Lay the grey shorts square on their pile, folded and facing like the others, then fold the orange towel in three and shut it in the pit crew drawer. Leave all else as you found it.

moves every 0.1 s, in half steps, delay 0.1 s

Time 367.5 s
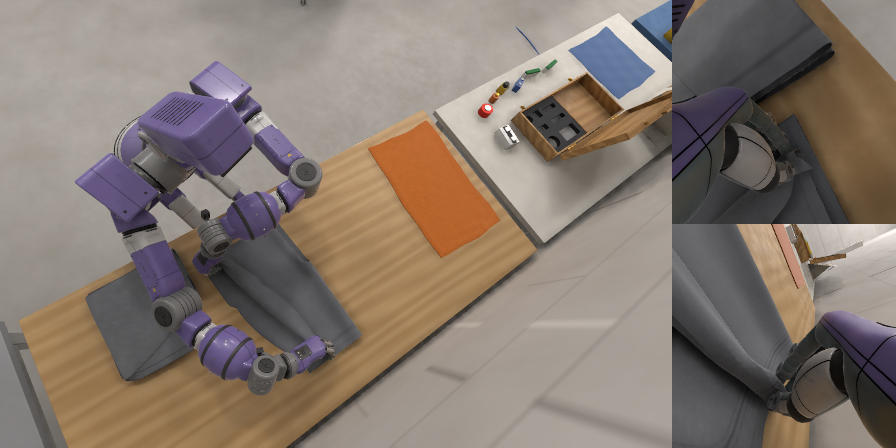C571 R519755234549584477569480570009t515535624i521558626m504560627r487558622e420727264 L434755304523596517576471558006t516458623i521436624m504437625r488435622e500706353

R478496487494510509500i500509500m500505499r500508500 L479506485486500518500t499513501i500497501
R471500481494510509500t500498500i500505501r500505500 L474506482487500517500t500503500m500499500
R469500478494512509500 L472504479486500518500t500499500
R467498479494512509500i500499500 L469502478487500519500
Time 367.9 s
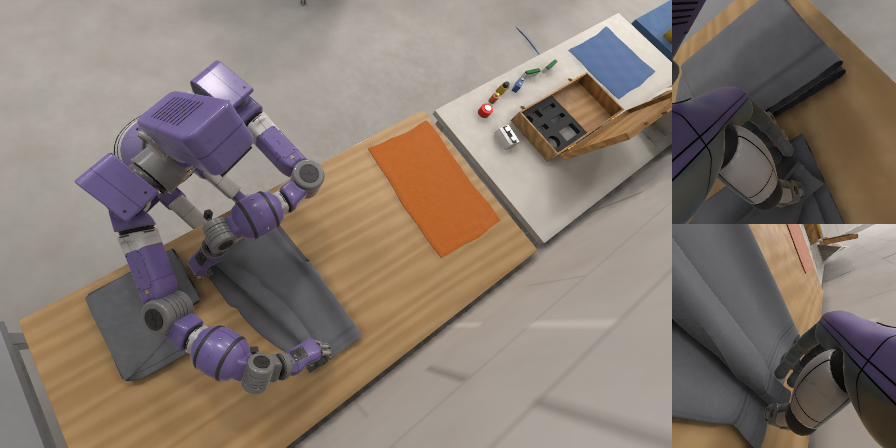C571 R513755229540586468576488564027t515526624i521568626m504568626r488568622e414726260 L428757300509599506579489560027t515474624i521432626m504432626r487432622e502713356

R467496479495510506500 L469500478487500519500
R470496480496508505500 L475496479488500514500
R474494482498506504500 L480494483492500509500e496496495
R485496489 L488496491496500505500e499486496
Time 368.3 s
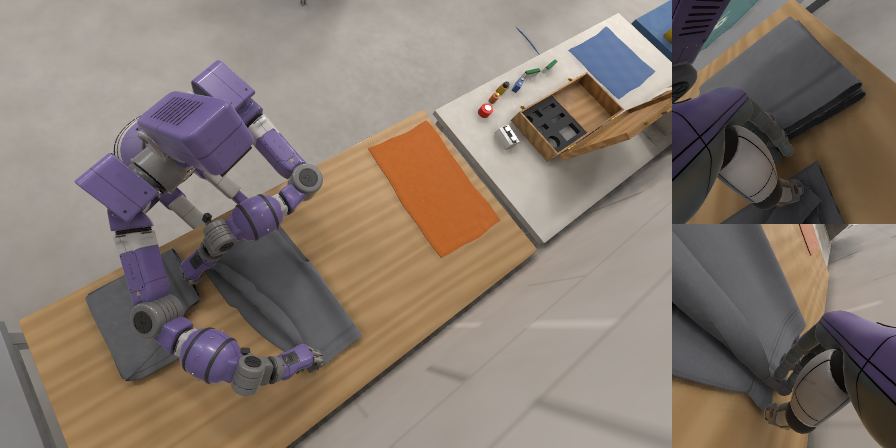C571 R506754225534586463580494560026t515526624i521568625m504568626r488568622e408725258 L422756295498600498579503561027t515474624i521433626m504432626r487432622e500717355

L496498498
hold
hold
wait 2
R500490500500502500500 L503480500500498500500e504474499
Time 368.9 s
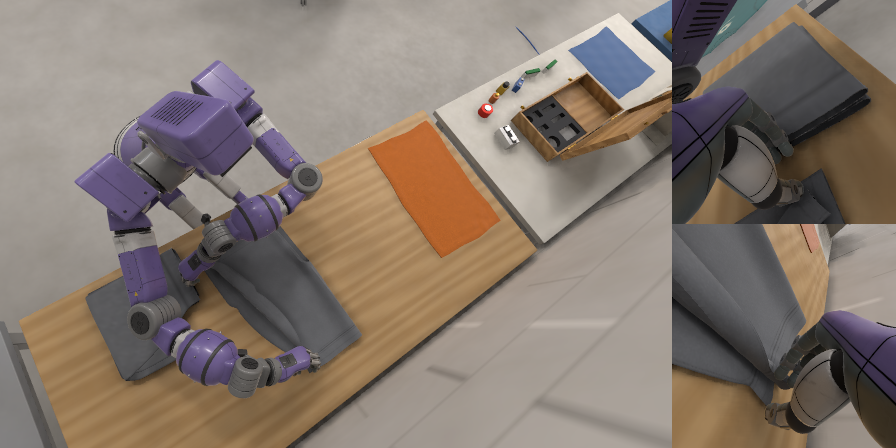C571 R506754224534587463580494560026t515526624i521568625m504568626r488568622e408725258 L421756295497600498579504561027t515474624i521433626m504432626r487432622e501716355

R500480500 L504460502e509448498
R497474500501502502500 L507450502500498500500e511446502
R498474501 L509452506500496500500e508466504
R498472501501502502500 L512456506500494500500e508476507
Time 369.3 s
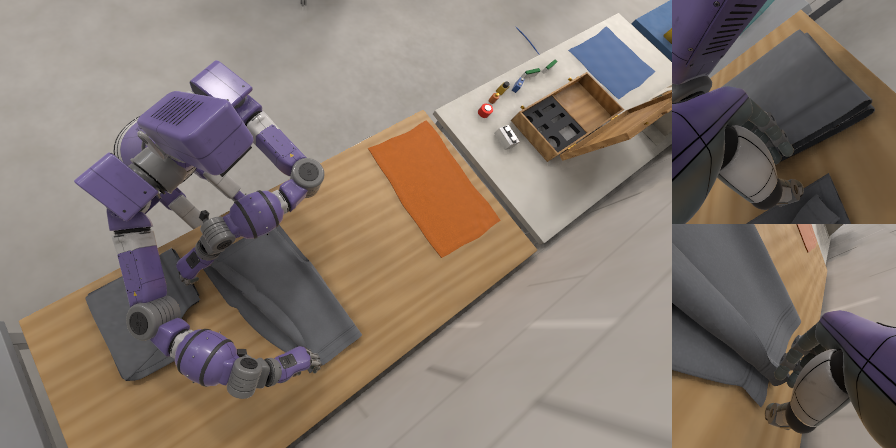C571 R505750224533587463581494558026t515526624i521567625m504568626r488568622e408723258 L423748295497600498578504562027t515474624i521433626m504432626r487432622e503706356

R498472501501502502500 L518464507500492500500e511478512
R497474500501502502500 L523470511500488500500
R496476501503504500500 L528472514500482500500
R494476502504506502500 L536474518500478500500
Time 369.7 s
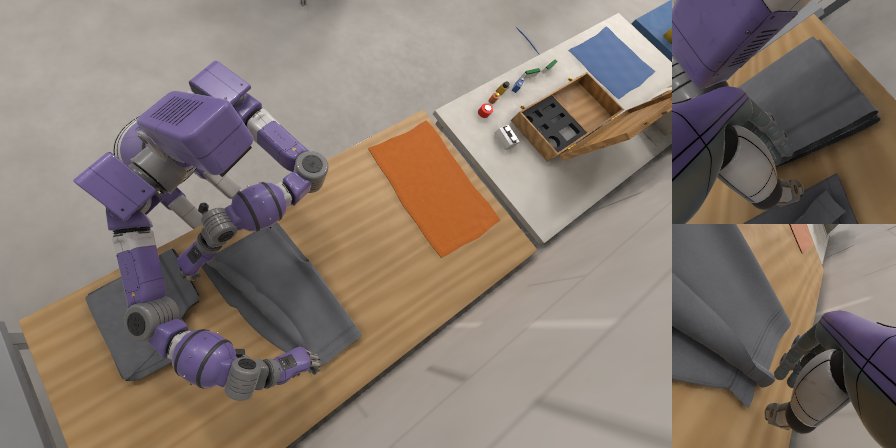C571 R505744224532588464582494557026t515526624i521568625m504568626r488568622e408720257 L427740297497600497573504568027t515474624i521433626m504432626r487432622e506702359

R492478503505506504500 L545476521500476500500
R490478507505508504500 L553478525502476499500
R487478512505510504500 L560478528502476499500
R479478515507510502500 L568478532500476500500e535500561
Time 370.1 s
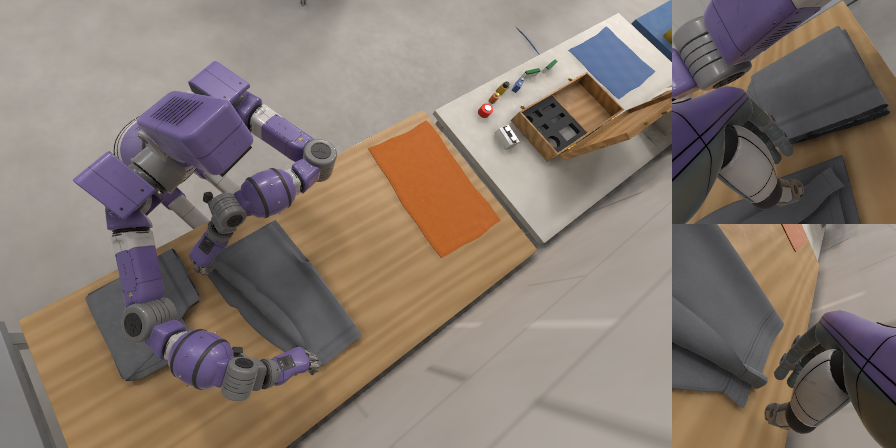C571 R503740225528589465585494553026t515526624i521568625m504568626r488568622e407718256 L435735301498600497562504579027t515474624i521433626m504432626r487432622e511699366

R477480519508510504500 L573482536500474500500e535504568
R475482523508510504500 L577484538500472500500e533498575
R472480526506510505500 L577486538502472499500e528494576
R470484527506510505500 L576490536502474499500e523496575
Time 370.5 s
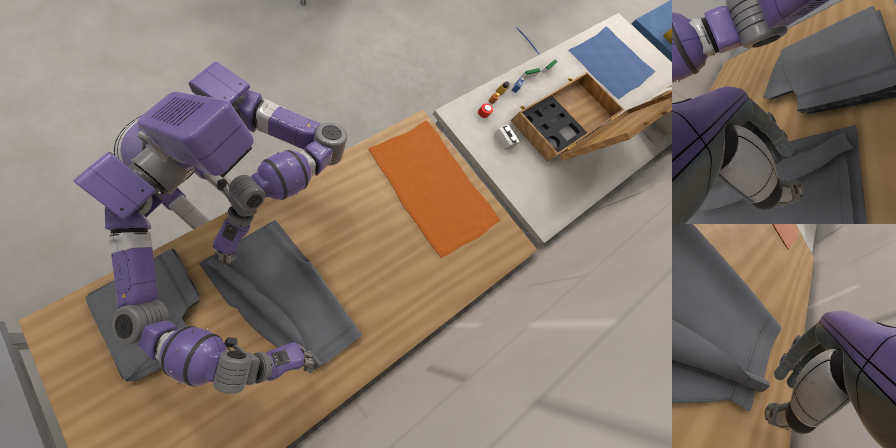C571 R498735229523592468589494546026t515526624i521568625m504568626r488568622e403717255 L451731309498600496545504589027t515474624i521433626m504432626r487432622e518699381

R473488527508510504500 L575494534502474499500e520494577
R474490529508512504500 L572498531503472500500
R475494531508512504500 L570500531503472500500
R479498528508510504500 L567500530502472499500
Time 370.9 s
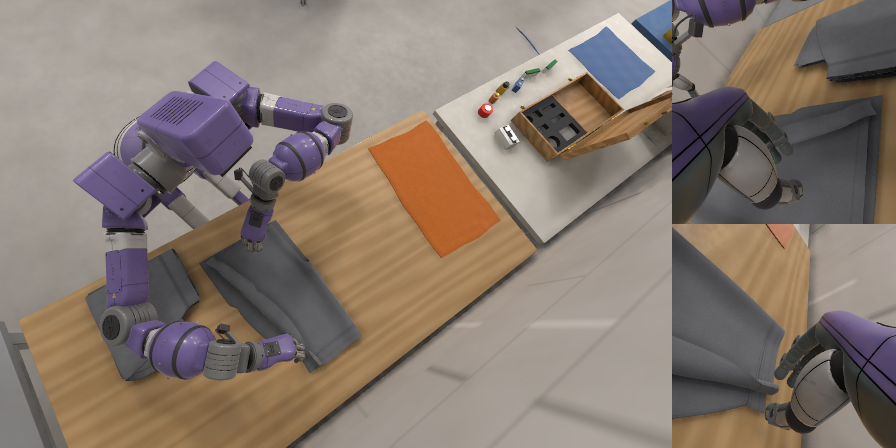C571 R491732237517594471593495537026t515526624i521567625m504568626r488568622e395716254 L469730317499600497523503597027t515474624i521433626m504432626r487432622e523698401

R480498527508510504500 L567500528502472499500
R483500527508510504500 L565502527502472499500
R483500527508510504500 L565502527502472499500
R482500526508512504500 L565500527501472502500
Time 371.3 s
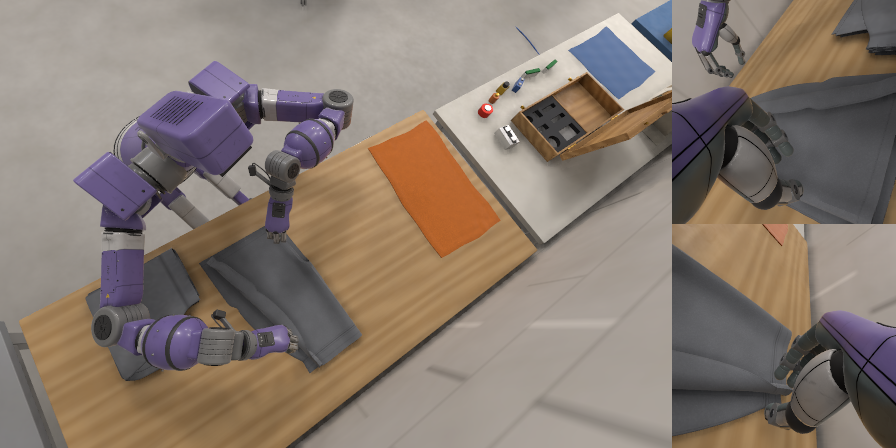C571 R487732243512596475596495529026t515526624i521567625m504568626r488568622e392716254 L484730324500600497502503600027t515474624i521433626m504432626r487432622e523699414

R482502526506512505500e483492497 L566500526501474502500
R483502527506510505500 L562502524502474499500e495496544
R483502527507508502500 L559502523502474499500e493492538
R483502525507508502500 L558500522502476499500
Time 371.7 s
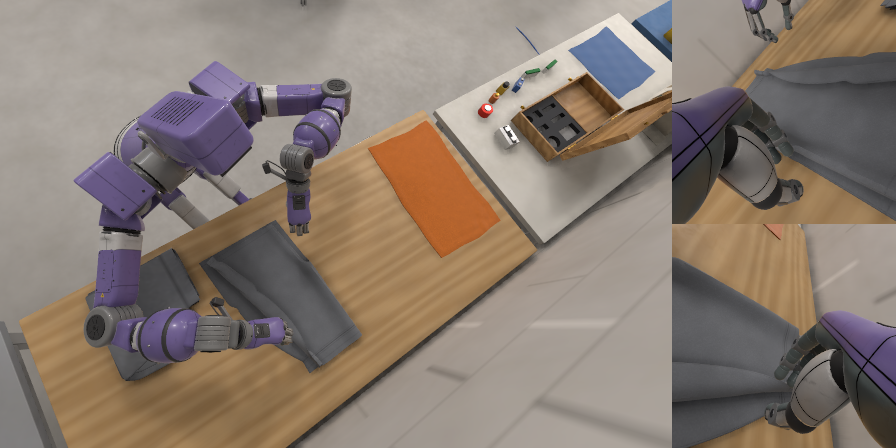C571 R483732248508597478598497522026t515526624i521567625m504568626r488568622e389715253 L496730329499600498484502599027t515474624i521433626m504432626r487432622e522699421

R484504522505510504500 L557502520502478499500
R485504523505510504500 L555502521502478499500
R485504523505508504500 L553502521503478500500
R487504519505506504500 L547502517502480499500
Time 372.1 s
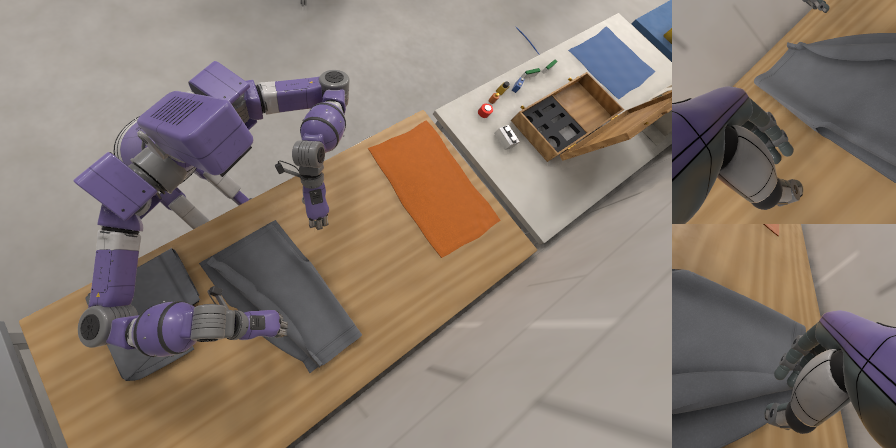C571 R479733253504598482599498515026t515526624i521567625m504568626r488568622e386715253 L508730334500600499467501594027t515474624i521433626m504432626r487432622e520699428

R486506518504508502500 L546502516500482500500
R487506517504508502500 L542504516500484500500
R490504517504506502500 L535502514502486499500
L523500508502490499500
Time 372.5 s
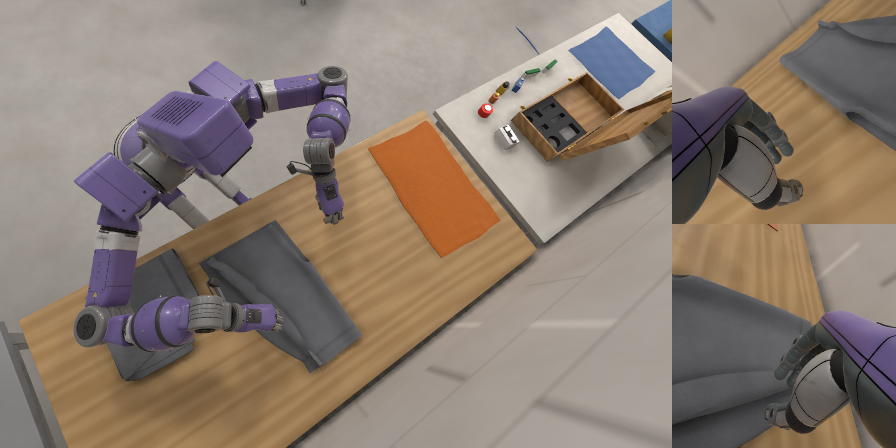C571 R476734257502599485600500509026t515526624i521567625m504568626r488568622e384715253 L518731337500600500455500589027t515474624i521433626m504432626r487432622e519700432

R497502502
hold
hold
hold
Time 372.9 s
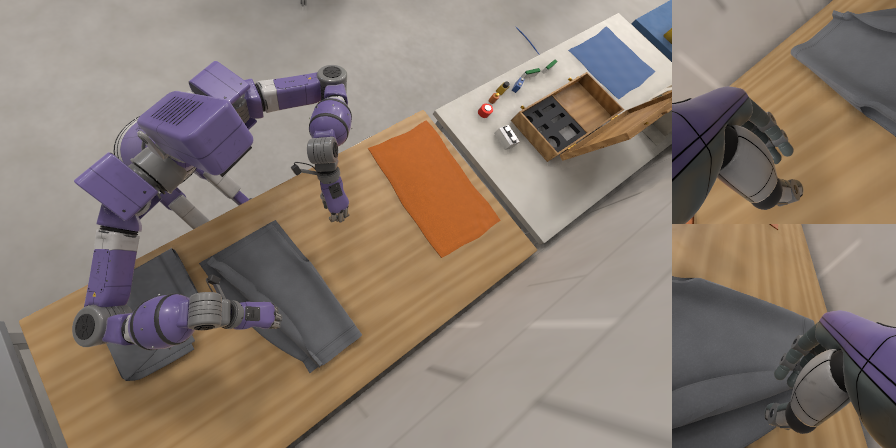C571 R475735259501599486600500508026t515526624i521567625m504568626r488568622e383715253 L521731339500600500451500587027t515474624i521433626m504432626r487432622e519700433

hold
R505500514502494503500t500494500i500506500m500505500r500506500
R510502527503486508500t500489500i500511500m500511500r500511500
R514506532503482510500t500484500i500516500m500515500r500515500
R512508533504480512500r500511500
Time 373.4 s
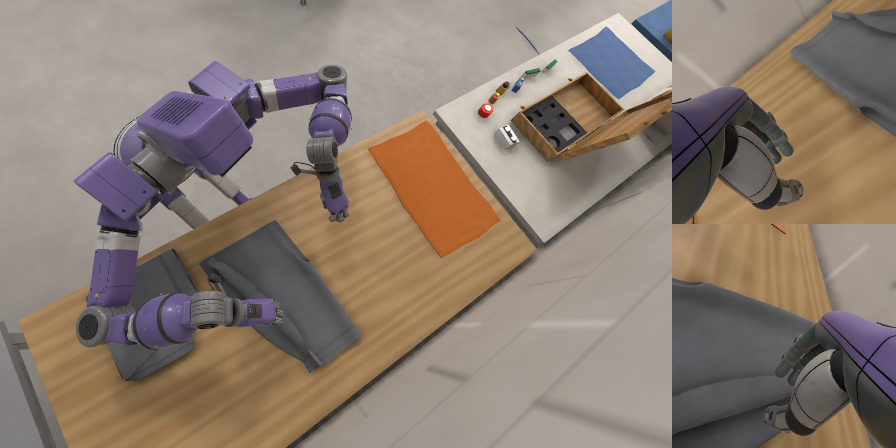C571 R476735262499599487599503513036t515521624i521573625m504573626r487573622e386715253 L521731338500600500451500587027t515474624i521433626m504432626r487432622e519700433

R509514533504478512500
R506518532504478512500
R505524526505478514500
R502528523505476514500
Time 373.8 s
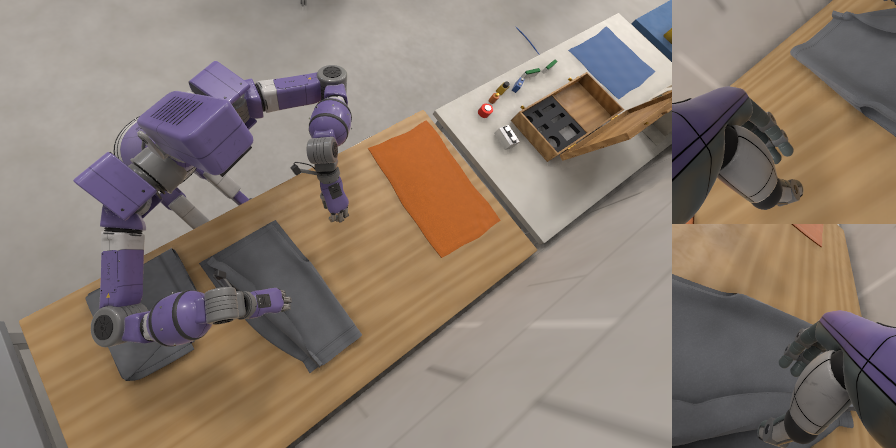C571 R478738270491599489595512530059t515510624i521584625m504584626r487584622e395717254 L521731339500600500451500587027t515474624i521433626m504432626r487432622e519700433

R500532517505474514500
R497534512505476514500
R493540508502486509500
R491546504501494504500
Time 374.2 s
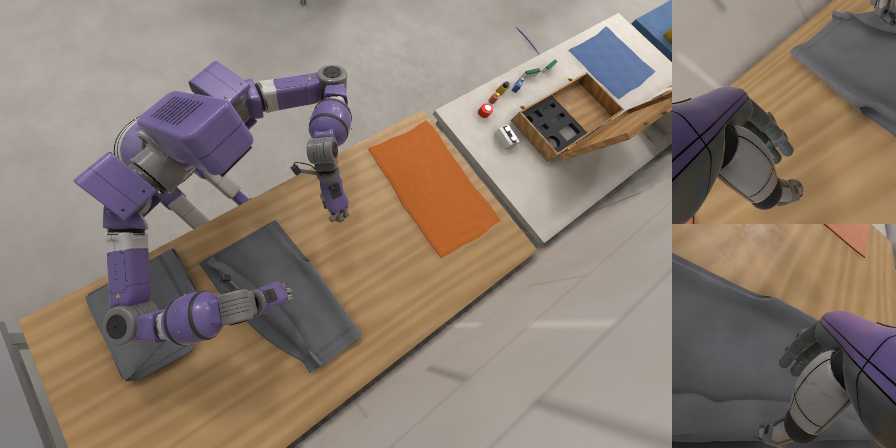C571 R477745273483598490586520547059t515510624i521584625m504584626r487584622e398720255 L521731339500600500451500587027t515474624i521433626m504432626r487432622e519700433

R487550499
R486548495
R492530496
hold
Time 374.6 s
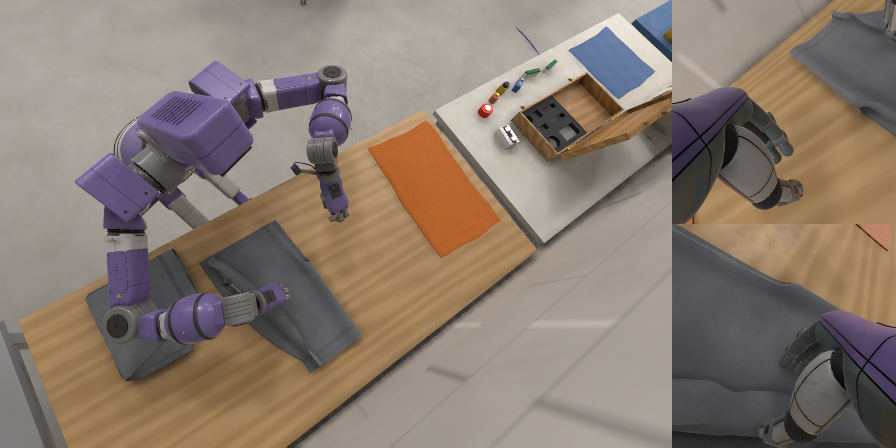C571 R475754273482598490585521548059t515510624i521584625m504584626r487584622e395723255 L521731338500600500451500587027t515474624i521433626m504432626r487432622e519700433

hold
hold
R489500488
R476500478
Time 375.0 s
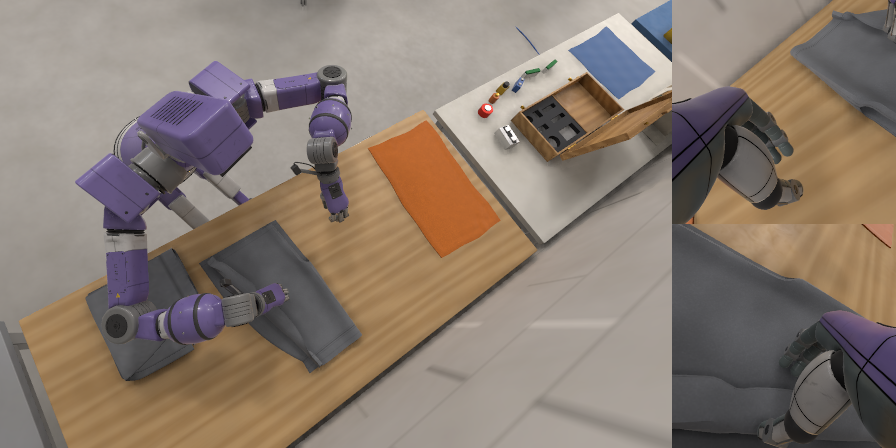C571 R475756273482598490585521548059t515510624i521584625m504584626r487584622e394723256 L521731339500600500451500587027t515474624i521433626m504432626r487432622e519700433

R470500472
R473500473
R471500471
R471500471e468486496
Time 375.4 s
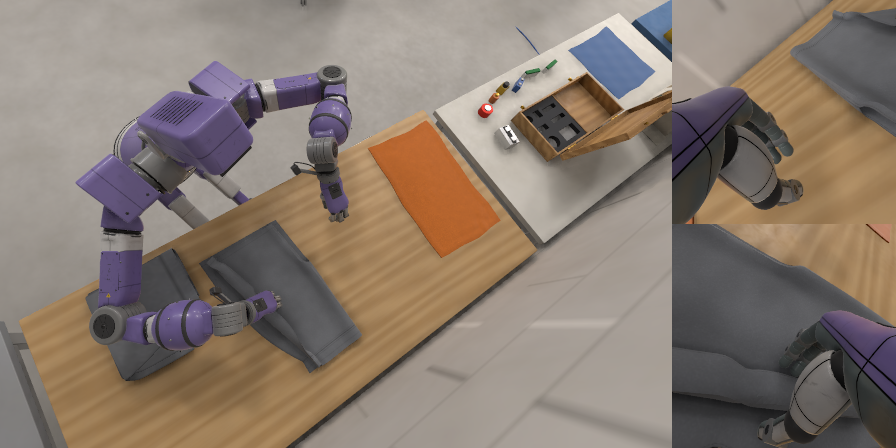C571 R468756266482598490585521548059t515510624i521584625m504584626r487584622e386722255 L521731339500600500451500587027t515474624i521433626m504432626r487432622e519700433

R473500473
R473500473
R473500473 L500500500
R471500471
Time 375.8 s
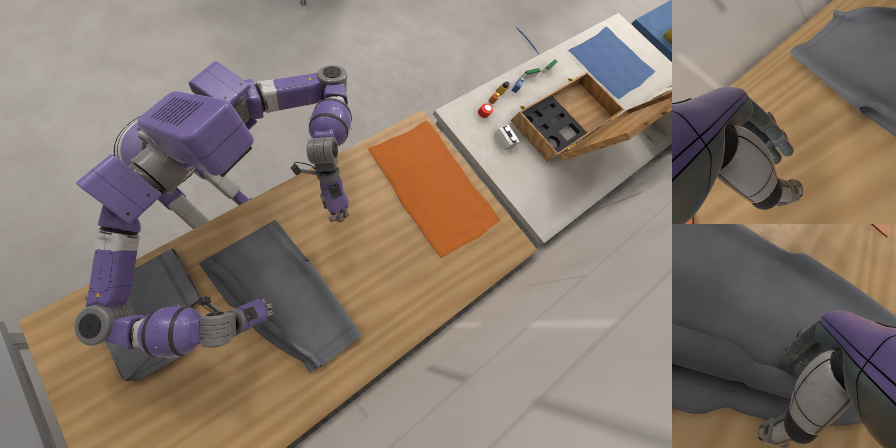C571 R463756261482598490585521548059t515510624i521584625m504584626r487584622e382720255 L521731339500600500451500587027t515474624i521433626m504432626r487432622e519700433

R473500473m500501500
R473500473
R471500474
R471500471
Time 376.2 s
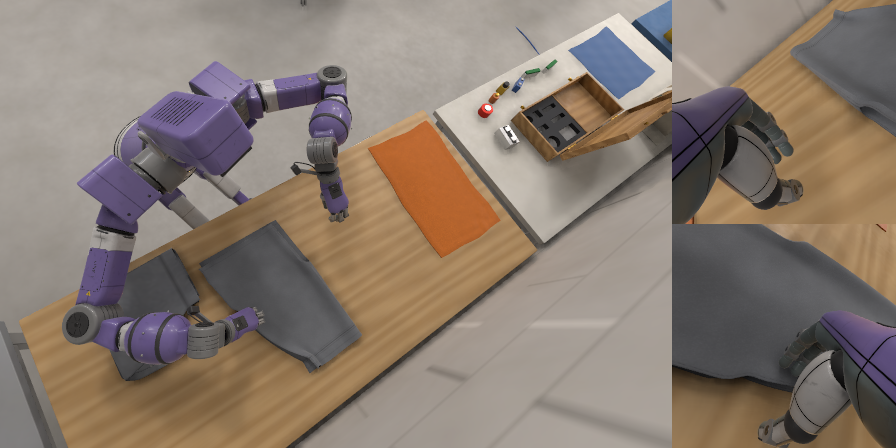C571 R457756255482598490585521548060t515509624i521584625m504584626r487584622e376718255 L521731339500600500451500587027t515474624i521433626m504432626r487432622e519700433

R471498471
R473496473
R473496473
R475494476
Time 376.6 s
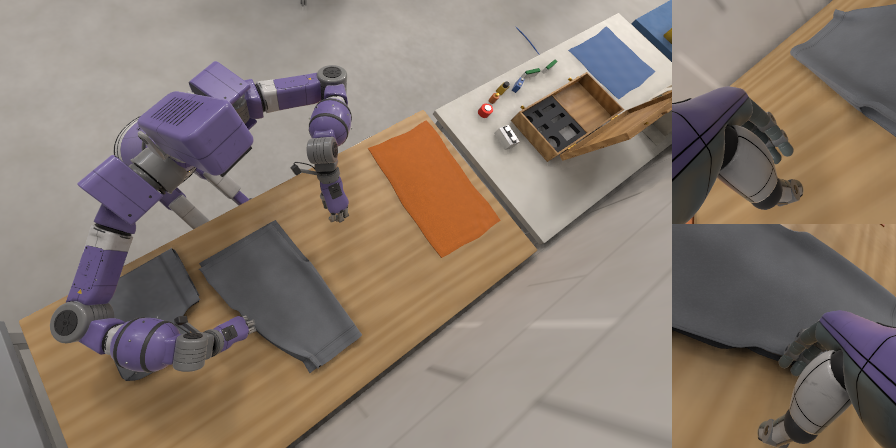C571 R450755248482598490585521548060t515509624i521584625m504585626r487584622e370716256 L521731339500600500451500587027t515474624i521433626m504432626r487432622e519700433

R483496483
hold
hold
hold
R502490503499506498500t500495500i500505500m500505500r500506500 L495500489t500505500i500495500m500495500r500495500
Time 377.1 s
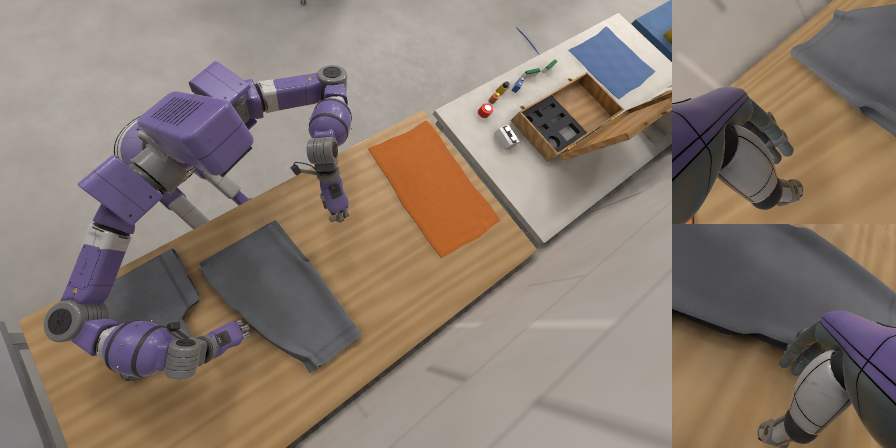C571 R448755246482598490585521548060t515509624i521584625m504585626r487584622e368715256 L521731339500600500451500587027t515474624i521433626m504432626r487432622e519700433

R505478506500514497500 L490500480t500511500i500489500m500489500r500489500
R506472505502518496500 L488502474500498500500t500516500i500484500m500485500r500488500e508494477
R506472505504518495500 L490502473t500517500i500483500m500484500r500486500
R506474508502520493500 L489502471500498500500m500488500r500488500
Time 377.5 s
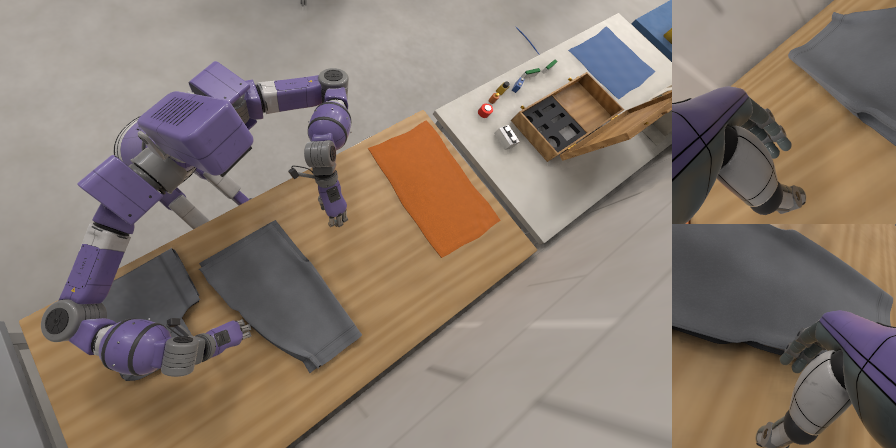C571 R449751247483598492589519541069t515505624i521589625m504589626r487590622e367714256 L519731335500600500450500587046t515484625i521422626m504422626r487423622e520699429

R506478508501520494500 L489502471500498500500
R506484508502522496500 L488504469
R509490508502524496500 L486506468500498500500
R508496511499524496500 L486506468
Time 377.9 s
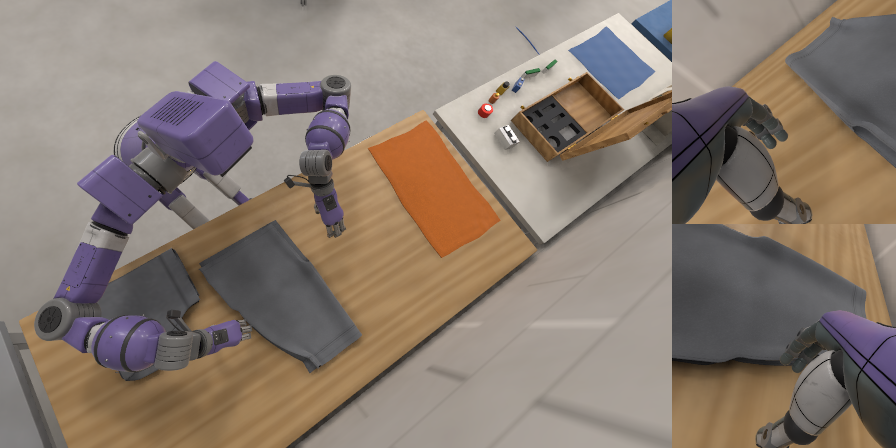C571 R450746249486599496595515527070t515505624i521589625m504589626r487590622e365712256 L517732329500600500449500586069t515495624i521411626m504411626r487411622e522699422

R508496514499526496500 L485508466500498500500
R508498514499528496500 L485508466
R511498515499528496500 L485510466500498500500
R511498515499528496500 L486510468500496500500
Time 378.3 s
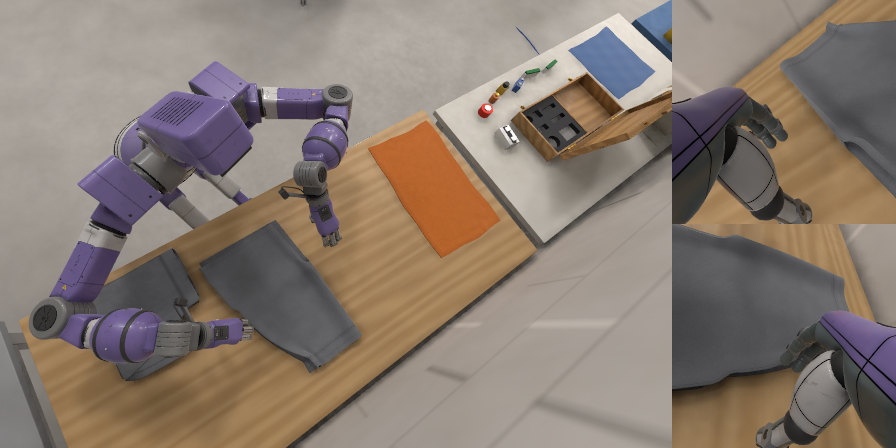C571 R452745252488599498599512504070t515505624i521589625m504589626r487590622e362711257 L513733320500600501448499585070t515496624i521411626m504411626r487411622e523700411

R510498517499530496500 L486512468e501498467
R510498517499530496500 L486512468497498500500
R510498517499530496500e502494499 L486512468497498500500
R510500517499530496500 L488514469500498500500
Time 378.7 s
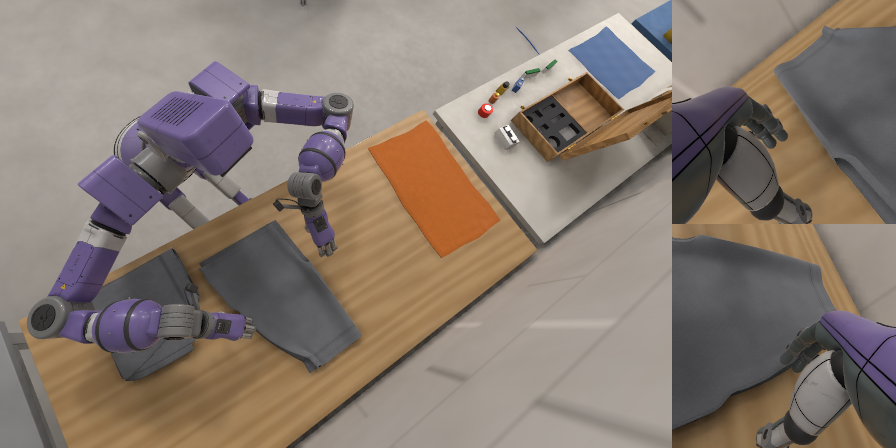C571 R454745255491600500599509485070t515505624i521589625m504589626r487590622e362711257 L511736314500600500446500584070t515496624i521411626m504411626r487411622e523700406

R510498517499530496500 L489516471
R510500517499530496500 L487516472500498500500
R510500517499528496500 L488516474500496500500
R510500517499528496500 L491516474
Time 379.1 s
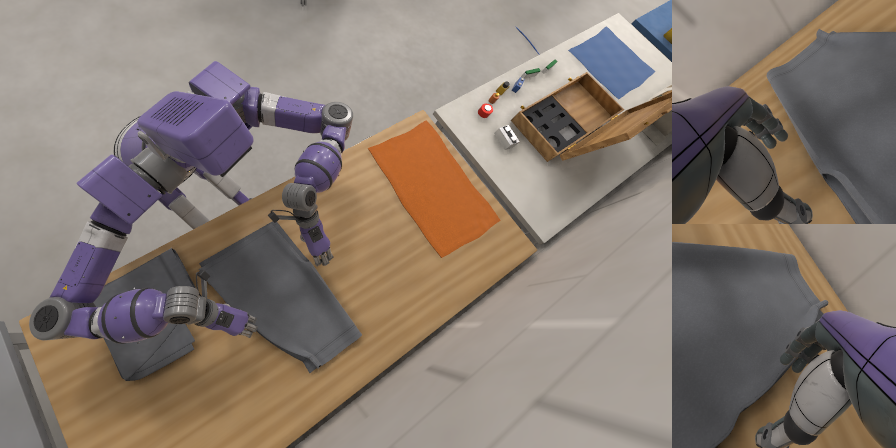C571 R457744259494600501593505463070t515505624i521589625m504589626r487590622e364711256 L508739308500600500445500584070t515496624i521411626m504411626r487411622e522701398

R510498517498528497500 L489516475
R509500516498528497500 L491516477499498498500
R508500514499528496500 L490518480
R507500512499526496500 L493520483
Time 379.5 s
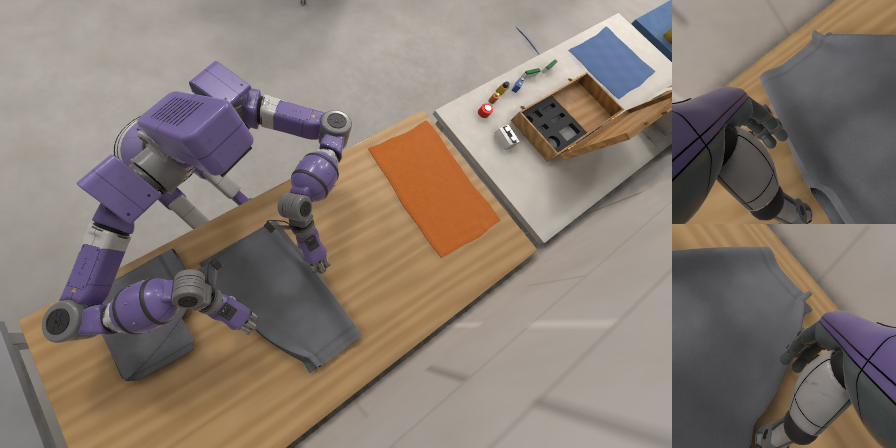C571 R459744263498600500582502442070t515505624i521589625m504589626r487590622e370715255 L506743302500600500443500582070t515496624i521411626m504411626r487411622e521704391

R509500513499524498500 L493522483
R508508511500522500500 L495524484
R507516510500522500500 L494526485e496508488
R506524508500520500500 L493526488e496504488
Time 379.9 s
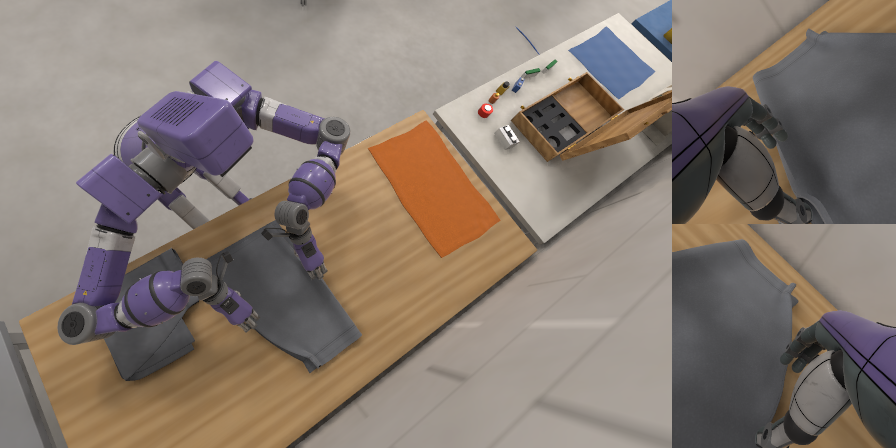C571 R461745266500600500570500428070t515505624i521589625m504589626r487590622e377718255 L504748298500600500443500582070t515496624i521411626m504411626r487411622e520706388

R506532508500518500500 L495524489e497512492
R505536506500518500500 L496522491e497514492
R505532506498516501500 L496518491
R502518503498510501500 L498512494
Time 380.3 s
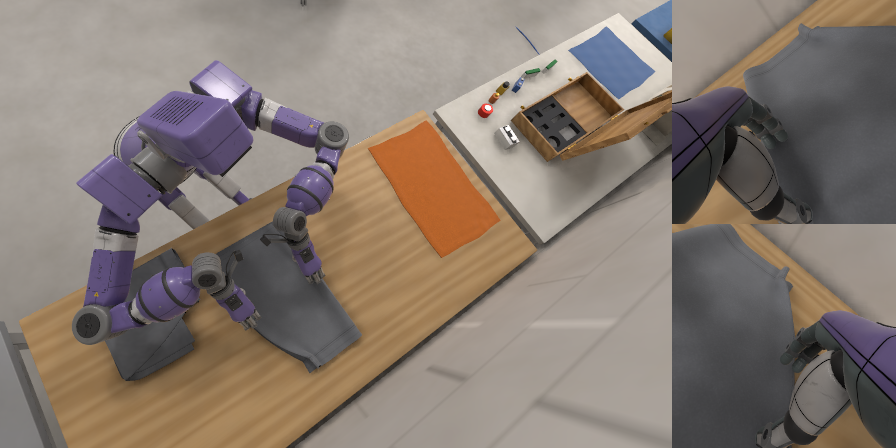C571 R462751267500600500560500420070t515505624i521589625m504589626r487590622e380721255 L504752296500600500443500582070t515496624i521411626m504411626r487411622e520708386

R501506502
hold
hold
R497506500 L500504500
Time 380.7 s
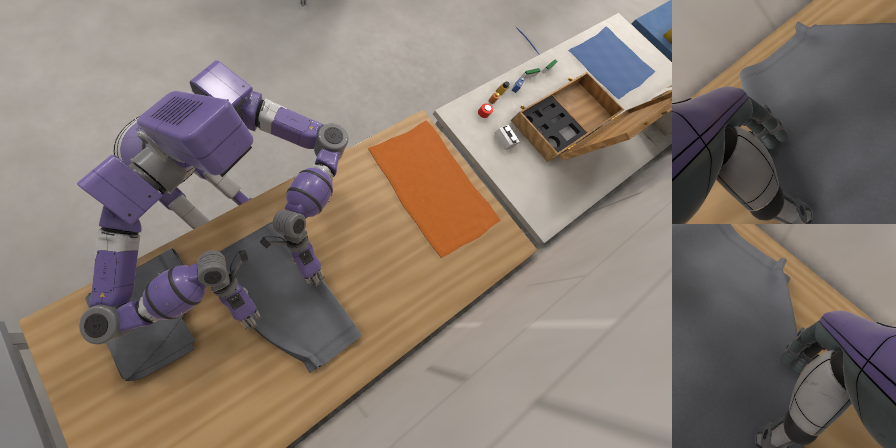C571 R462754267500600500556500417070t515505624i521589625m504589626r487590622e382723255 L503754295500600500443500582070t515496624i521411626m504411626r487411622e519709386

R497510500 L499510498
R499514498 L497514500
R499516498 L497516500
R496516498 L496518498
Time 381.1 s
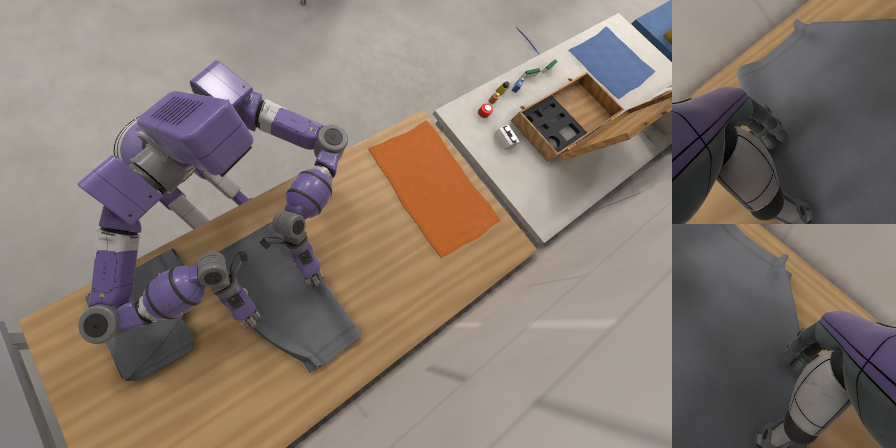C571 R462756267500600500556500417070t515505624i521589625m504589626r487590622e381724256 L503756295500600500443500582070t515496624i521411626m504411626r487411622e519710385

R496516498 L496516498
R499514498 L498514497
R500512500 L499512498
R500508500
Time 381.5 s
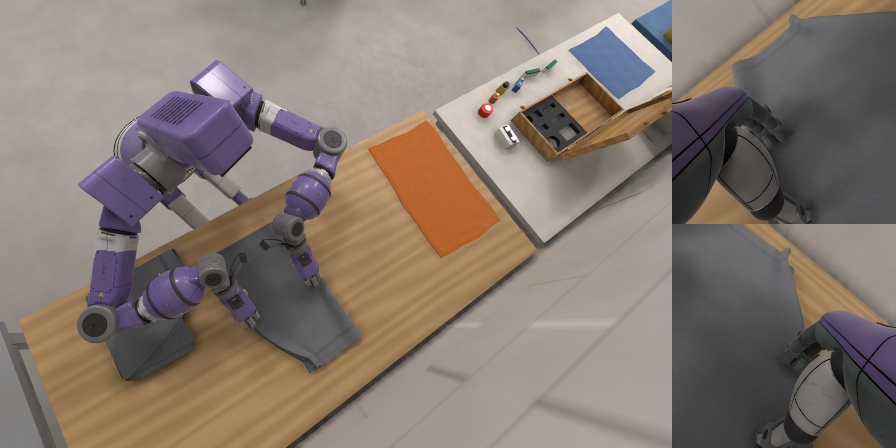C571 R461759267500600500556500417070t515504624i521589625m504589626r487590622e380725256 L502759295501600500443500582070t515496624i521411626m504411626r488410622e519712385

L498506501
Rm501500500
hold
Rt500504500i500497500m500497500r500498500 Lt501497500i500501500m500503500r500502500
Rt500506500i500495500m500495500r500496500 Lt501495500i500504500m500505500r500505500
Ri500495500 L500504500498500501500
Rt500506500i500494500m500495500r500496500 Lt500495500i500504500m500505500r500505500
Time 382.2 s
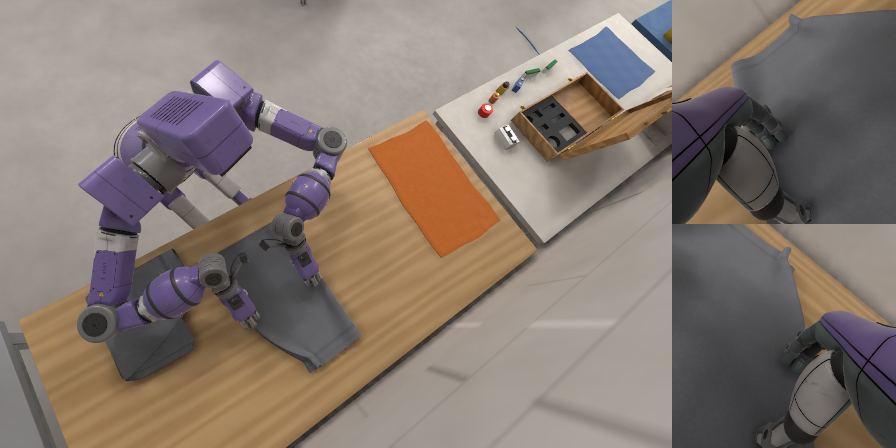C571 R461759267500600499556499417065t515507624i521587625m504587625r487588622e380725256 L502759295501600499443501582066t515494624i521413626m504413625r488412622e519712385

Rt500505500i500495500m500495500r500496500 Lt500495500i500504500m500505500r500505500
Rt500505500i500495500m500495500r500495500 Li500504500m500505500r500505500
Rt500505500i500495500m500495500r500495500 Lt500495500i500504500m500505500r500505500
Ri500495500m500495500r500495500 Lt500495500i500505500m500505500r500505500
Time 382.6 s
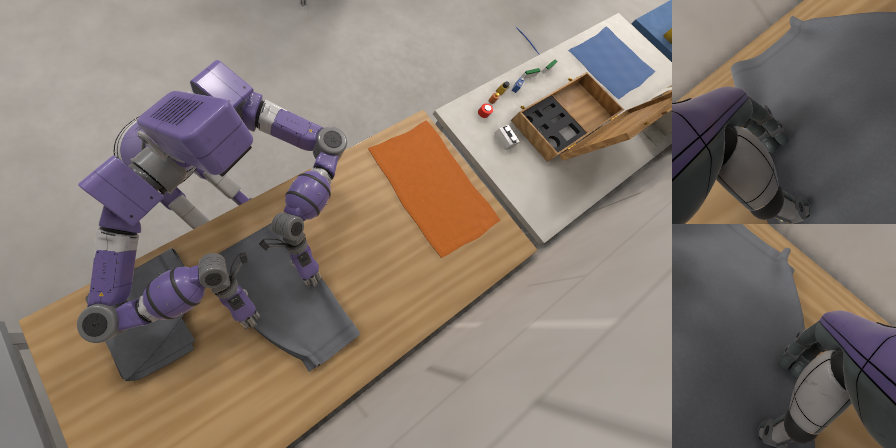C571 R462759267500600499556499417056t515511624i521582625m504582625r488582622e380725256 L502759295501600499443502582059t515491624i521417626m504417626r488417622e519712385

Rt500505500i500495500m500495500r500495500 Lm500505500r500505500
Ri500495500m500495500r500495500 Lt500495500i500505500m500506500r500505500
Rt500505500i500495500m500495500r500494500 Li500505500m500506500r500505500
Rt500505500i500495500m500495500r500494500 Lt500495500i500505500m500506500r500505500
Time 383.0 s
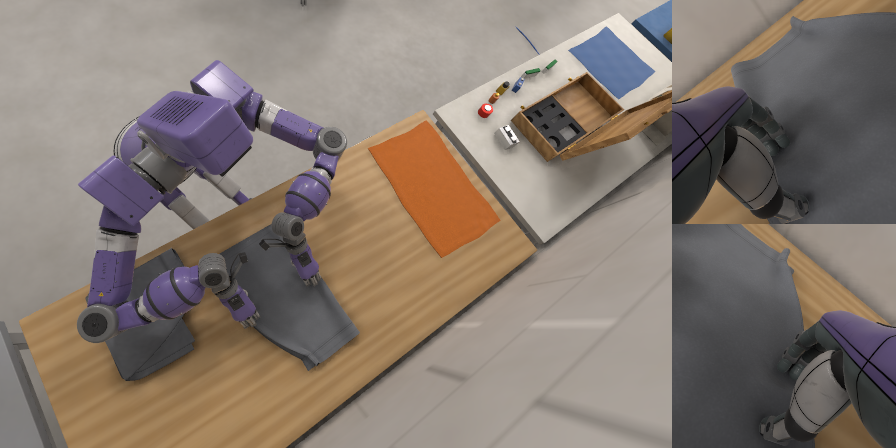C571 R462759267500600499556499417049t515514624i521578625m504578625r488577622e380725256 L502759295501600499443502582052t515489624i521421626m504422626r488422622e519712385

Ri500495500m500495500r500494500 Lt501495500i500506500m500506500r500505500
Rt500505500i500495500m500495500r500494500 Li500506500m500506500r500505500
Rt500505500i500495500m500495500r500494500 Lt500495500i500506500m500506500r500505500
Rt500505500i500495500m500495500r500494500 Lt500495500i500507500m500506500r500505500
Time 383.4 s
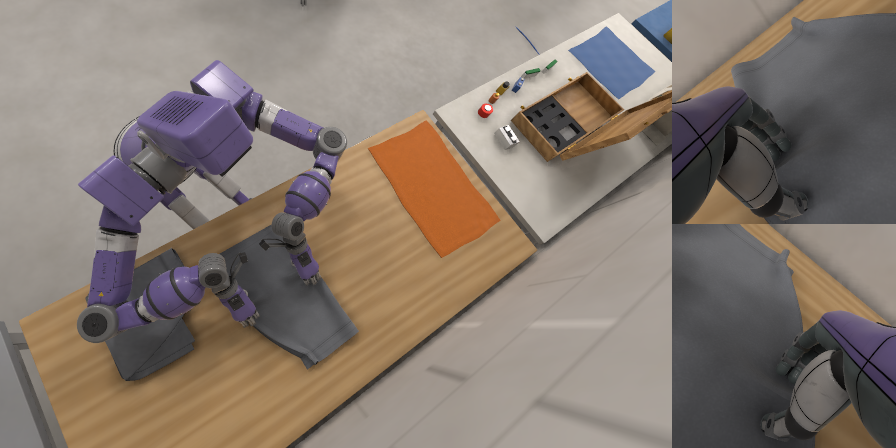C571 R462759267500600499556500417040t515517624i521572626m504572625r488569622e380725256 L502759295501600499443502582043t515486624i521427626m504429626r488428622e519712385

Rt500505500i500494500m500495500r500494500 Lt500494500i500507500m500506500r500505500
Rt500506500i500494500m500494500r500494499 Lt500494500i500507500m500506500r500505500
Rt500506500i500494500m500494500r500494499 Lt500494499i500508499m500506499r500505500
Rt500507500i500493500m500494500r500494500 Lt500493499i500508499m500507499r500506500
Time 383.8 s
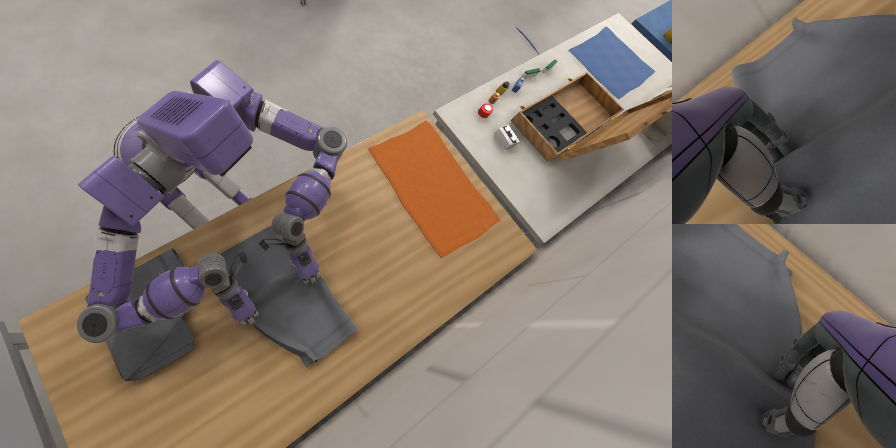C571 R462759267500600499556500417031t515521625i521566626m504567626r488561622e380725256 L502759294501600499443502582032t515482625i521434626m504436626r488434622e519712385

Rt500507500i500493500m500494500 Lt500493500i500508500m500506500r500506500
Rt500507499i500493499m500494499r500495500 Li500506500m500505500r500506500
Rt500508499i499492499m500494499r500494500 Lt500495500i500507499m500506499r500506500
Rt500508499i499492499m500494499r500494500 Lt500493500i500508499m500506499r500506500
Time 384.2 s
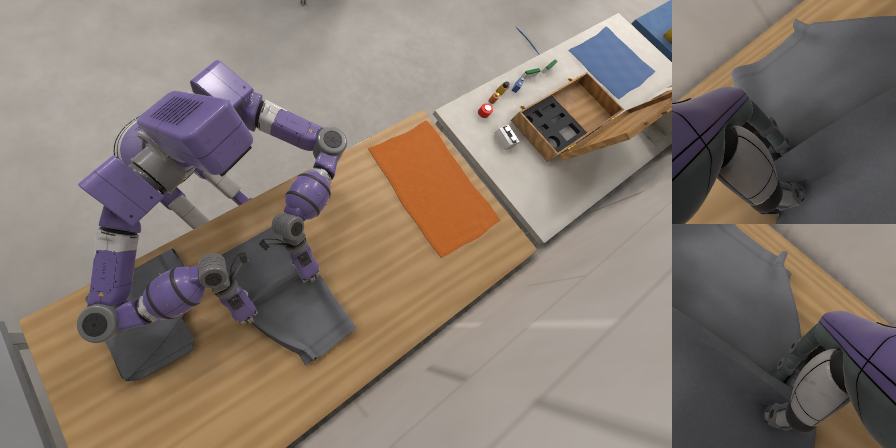C571 R462759267500600499556500417019t515526625i522560626m504560625r487555622e380725256 L502759294501600499443502582020t515477625i521441626m504442626r488441622e519712385

Rm500495500r500494500 Lt500493500m500506500r500506500
Rt500502499i500493499m500495500r500495499 Lt500492499i500506499m500505500r500506499
Ri500493499m500495500 Lt500491500i500507499m500505500r500506499
Ri500493499m500494500 Lt500496499m500506499r500506499
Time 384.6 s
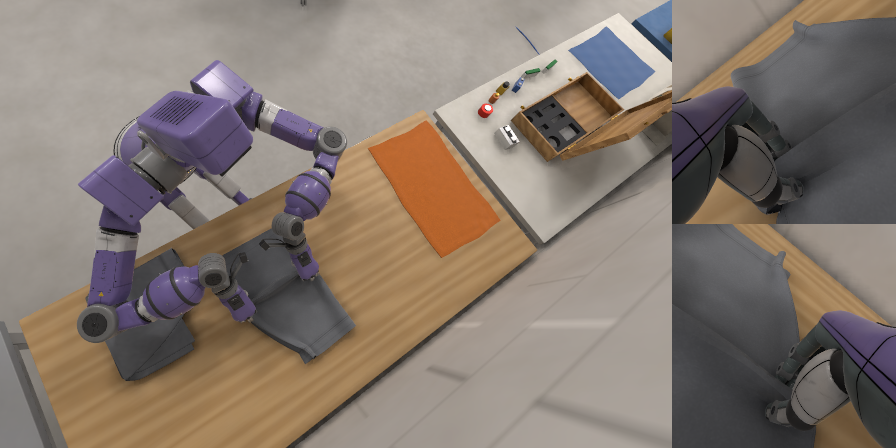C571 R462759267500600499556500417013t515527625i521555626m504556626r487549622e380725256 L502759295501600499443502582012t515474625i521446626m504447626r488447622e519712385

Ri500493499m500494500 Lt500495499m500504499r500505500
Ri500494498m500493499 Lt501489497i499505498m500504498
Rt501507499m500498498 Lt501484497i499507498m501504498
Rt501513498i499494498m501498498 Lt501482496i499508497m501505498
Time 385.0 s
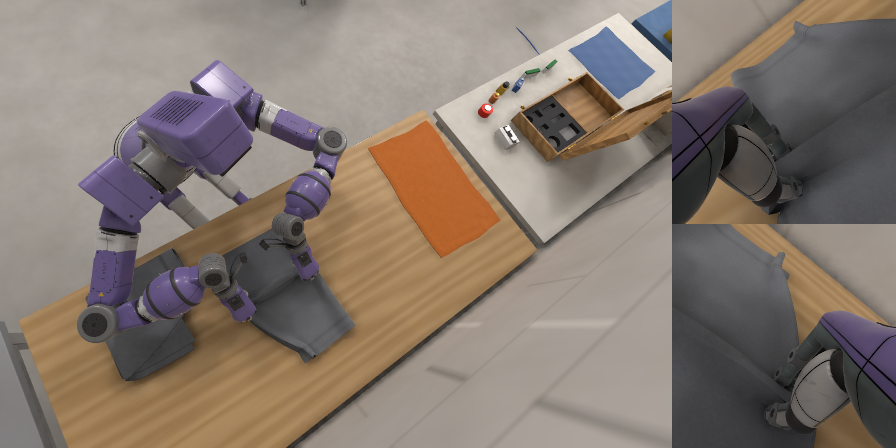C571 R462759267500600499556499417011t515525625i522550626m503551626r487548621e380725256 L502759294501600499443502582008t515473625i521449626m504450626r487452622e519712385

Rt501517497i499493498m501497498
Ri499492497
Ri499492497 Lt501484496
Rt501516496i499492497m500495498
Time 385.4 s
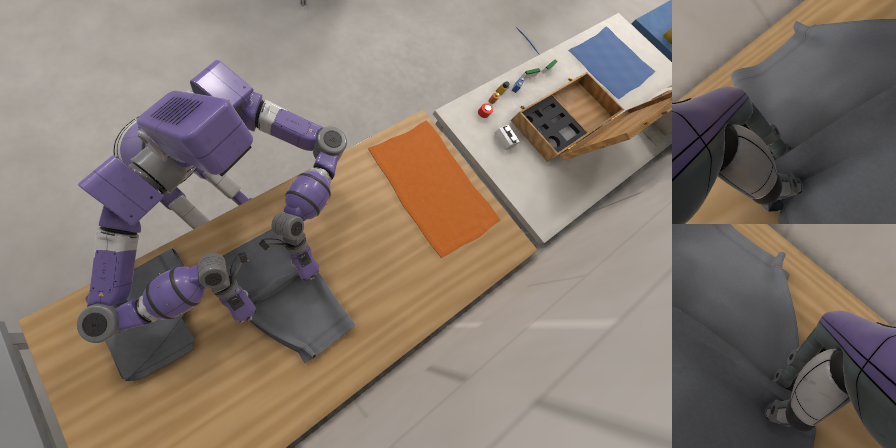C571 R462759267500600499556500417008t515527625i521549625m504551625r487548621e380725256 L502759295501600499443502582006t515471625i521449626m504450626r487452622e519712385

hold
Rt503525493i498487495m500493497 Lt502475492i499514495m500508496
Rt504535486i497481491m501490495 Lt504464485i498520491m501511494
Rt504537485i497480490m501490495 Lt504463484i497521490m501512493
Rm502490495 Lt504462484m501512494
Rt505537485m502490495 L500508500
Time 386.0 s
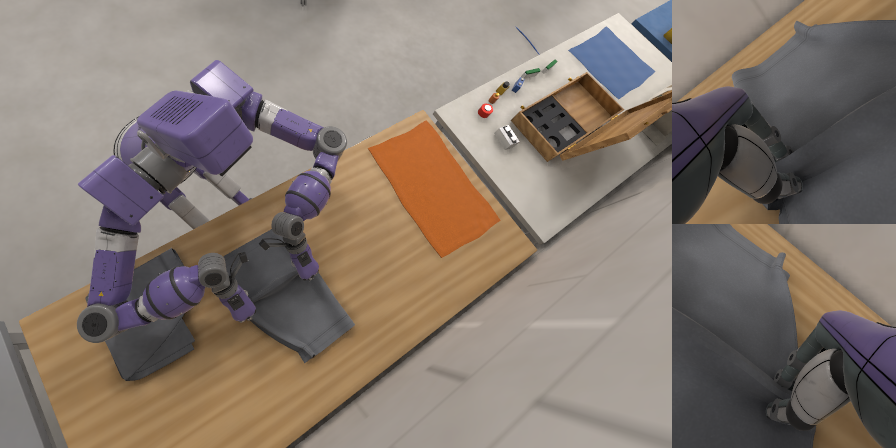C571 R462759267500600500556500417005t514529625i521548625m503549625r487548621e380725256 L502759295501600498443502582004t515470625i521452625m507451626r487452622e519712385

Rm501489494
Lt504462483i497520490m500512493
Rm497489495
Rt505538484m497490495
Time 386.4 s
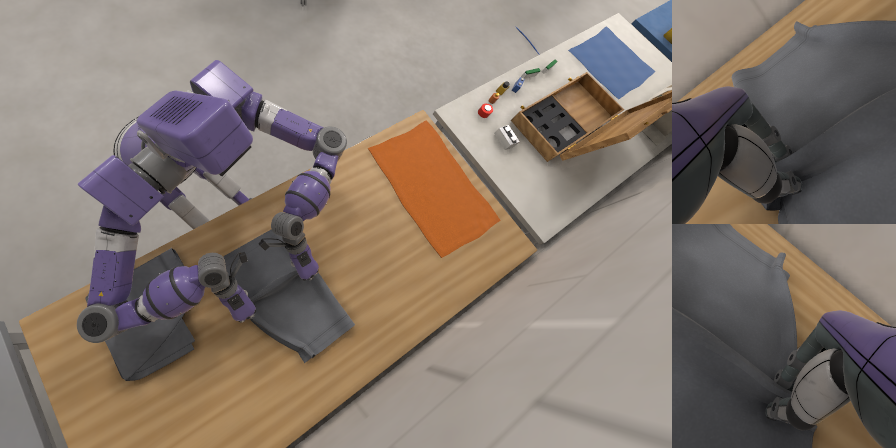C571 R461759267500600499556500417005t514528625i521547625m508548625r487548621e380725256 L502759294501600498443502582004t515470625i521452625m505451626r487452622e519712385

R499506498
Rm497490495
hold
Rt505539484
Rm497490495
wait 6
R499494498500500500500 L501498502500500500500
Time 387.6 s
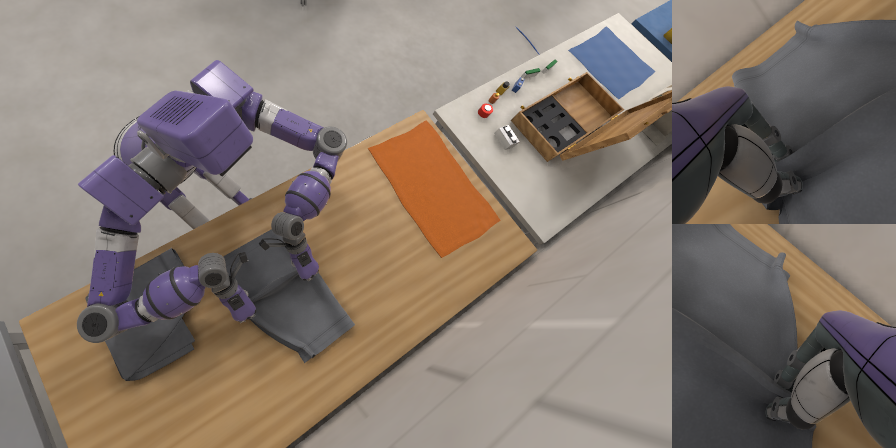C571 R462759267500600499556499417004t514528625i521547624m508548625r487548621e380725256 L502759295501600498443502582003t516470625i522452625m507451626r487452622e519712385

R499482498499500498500 L501486502499500498500
R499472498496500498500 L500474500
R498464501496500498500 L500464500498500497500
R500462503496500498500 L501460502496500498500e503472500
